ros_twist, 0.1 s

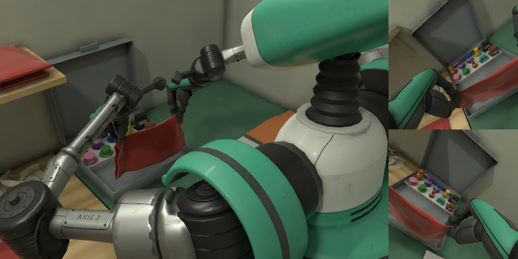R 570 -121 193, 1 6 -100, 100 6 2, 0, tips 16 37 125, 25 51 126, 7 51 127, -10 43 56, -22 42 51. L 556 84 203, 2 -5 -100, -100 1 -2, 0, tips 15 -39 123, 23 -44 123, 8 -53 124, -10 -43 56, -22 -42 51. Base. Camera -194 457 789, 63 -53 -56, -64 -77 0

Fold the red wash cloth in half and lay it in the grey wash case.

right_twist: {linear: {x: 0.065, y: 0.001, z: -0.051}, angular: {x: 0.00, y: 0.00, z: 0.00}}
right_gripper: {position: 0.000}
right_thumb: {thumb_x: 0.000, thumb_y: 0.000, thumb_z: 0.000}
right_index: {index_x: 0.000, index_y: 0.000, index_z: 0.000}
right_middle: {middle_x: 0.000, middle_y: 0.000, middle_z: 0.000}
right_ring: {ring_x: 0.000, ring_y: 0.000, ring_z: 0.000}
right_little: {little_x: 0.000, little_y: 0.000, little_z: 0.000}
left_twist: {linear: {x: 0.067, y: 0.003, z: -0.051}, angular: {x: 0.02, y: -0.07, z: 0.00}}
left_gripper: {position: 0.000}
left_thumb: {thumb_x: 0.000, thumb_y: 0.000, thumb_z: 0.000}
left_index: {index_x: 0.000, index_y: 0.000, index_z: 0.000}
left_middle: {middle_x: 0.000, middle_y: 0.000, middle_z: 0.000}
left_ring: {ring_x: 0.000, ring_y: 0.000, ring_z: 0.000}
left_little: {little_x: 0.000, little_y: 0.000, little_z: 0.000}
cmd_vel: {linear: {x: 0.000, y: 0.000}, angular: {z: 0.00}}
